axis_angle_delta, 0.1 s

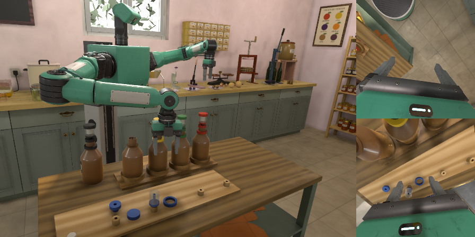R 558 -399 185, 0 0 -100, 80 60 0, 71. L 462 384 381, 0 0 -100, 0 100 0, 110. Base. Camera 929 -1141 578, -38 87 -30, 91 41 4

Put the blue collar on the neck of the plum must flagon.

right position: 2.4 -2.7 -4.2; rotation: 0.06 -0.04 -1.00 6.0
left position: 0.0 0.0 0.0
base: 0.0 0.0 0.0
